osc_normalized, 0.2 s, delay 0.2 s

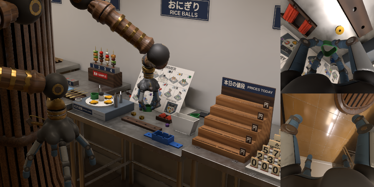R 301 -444 241, 0 0 -100, 77 64 0, 195, tips 0 -110 179, 109 0 179, 0 109 179, -109 0 179. L 298 642 62, 0 1 -100, -37 -93 -1, 45, tips 0 34 178, 32 0 178, 0 -31 178, -35 0 178. Base. Camera 875 -1433 883, -27 90 -33, 96 29 1

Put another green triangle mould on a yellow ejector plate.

[0.000, 0.000, 0.000, 0.000, 0.000, 0.000, -1.00, 0.000, 0.000, 0.000, 0.000, 0.000, 0.000, 0.000, 0.000, 0.000, 0.000, 0.000, 0.000, -0.214, -0.057, 0.263, -0.005, 0.003, 0.078, 0.69, 0.000, 0.000, 0.000, 0.000, 0.000, 0.000, 0.000, 0.000, 0.000, 0.000, 0.000, 0.000, 0.000, 0.000, 0.000]
